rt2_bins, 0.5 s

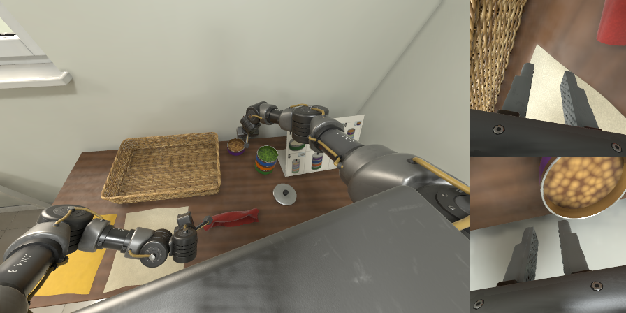R 715 -290 115, 41 -9 -91, 21 98 0, 24. L 367 99 95, 62 2 -79, -79 -1 -62, 30. Base. Camera 120 -23 815, 56 -19 -81, -32 -95 0

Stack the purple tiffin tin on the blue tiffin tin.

0 131 127 111 128 128 128 200 128 128 128 128 128 128 184 128 128 128
